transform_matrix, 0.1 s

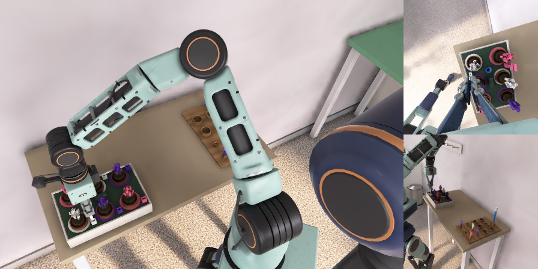R 482 1 139, 0 0 -100, 72 -69 0, 3. Base. Camera 117 355 1018, 13 -63 -77, -96 -28 7
matrix: 0.692 0.722 0.004 0.482 0.722 -0.692 0.000 0.001 0.003 0.003 -1.000 0.139; gripper: 0.003
base: 0.000 0.000 0.000

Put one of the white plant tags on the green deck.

matrix: 0.699 0.715 0.004 0.481 0.715 -0.699 0.000 -0.001 0.003 0.003 -1.000 0.132; gripper: 0.000
